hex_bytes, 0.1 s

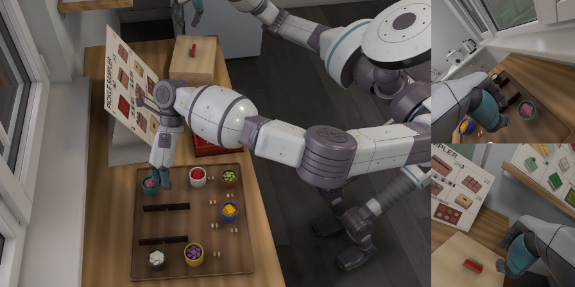R -112 933 1421, -7 100 0, -100 -7 7, 27, tips 22 34 153, 30 82 155, 6 82 154. L -153 1002 732, 0 100 -1, 12 1 99, 20, tips 21 -38 153, 30 -78 155, 6 -78 155. Base. Camera 1102, 0 76 65, 100 0 0

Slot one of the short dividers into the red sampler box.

800800800800800800C3E8008008008008008008008008008637408277F680876AD41800800800800800800800800800800800800
